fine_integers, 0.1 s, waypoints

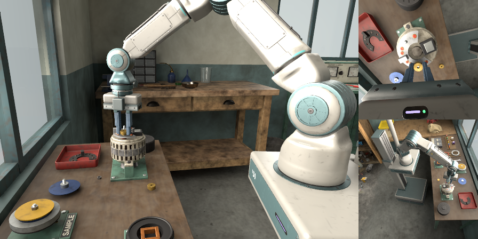R 559 -223 153, 0 0 -100, -99 13 0, 22. Base. Camera 367 554 412, 1 -96 -27, -100 -2 2
55935,-22325,15337,-20686,23582,-5,2250,0,0,0

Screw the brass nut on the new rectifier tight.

55958,-22425,15353,-10612,29517,-17,24,-9,-2,-9
